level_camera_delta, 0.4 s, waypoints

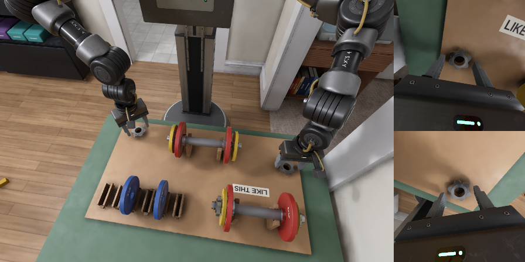R -234 640 443, 0 100 0, -84 0 -54, 65. L 306 640 288, 0 100 1, -99 0 10, 65. Camera 1500, -1 83 56, 100 1 0

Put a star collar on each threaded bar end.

R499516501500500500500 L500517500499500500500
